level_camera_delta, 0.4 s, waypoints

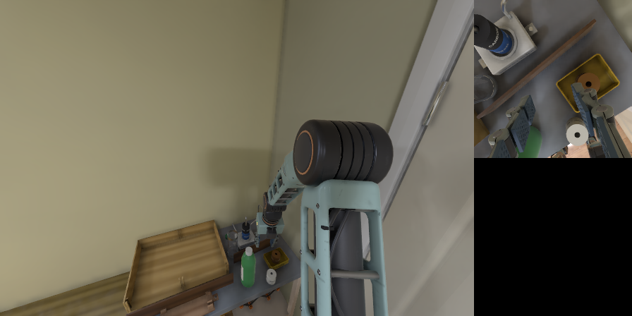R 124 614 505, -1 97 23, 100 0 3, 53. Base. Camera 741, 0 38 92, 100 0 0

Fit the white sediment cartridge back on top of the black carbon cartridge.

R525532430508505499500 B500500500
